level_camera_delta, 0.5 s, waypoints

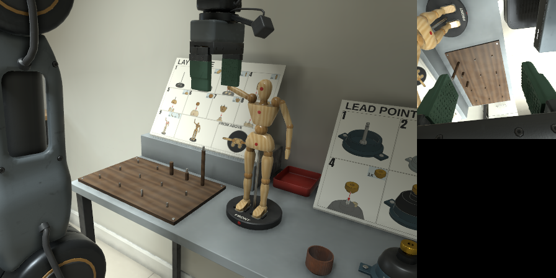R 17 66 557, 0 100 0, -61 0 -79, 80. Base. Camera 387, 1 31 95, 100 -3 0

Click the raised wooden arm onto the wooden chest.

done
